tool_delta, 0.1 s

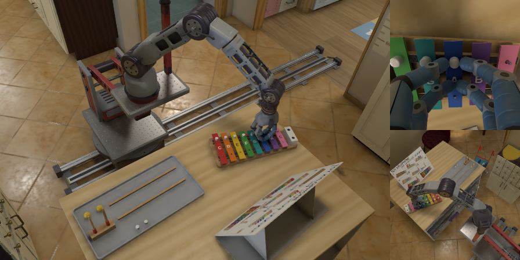R 322 1147 995, 1 100 0, 97 -1 24, 13, tips 19 -15 145, 18 14 146, -18 7 146, -18 -8 146. Base. Camera 1204, 2 75 66, 100 -2 0

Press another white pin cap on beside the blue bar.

R500500500500500500515t500493500i500508501m500512501r500489501
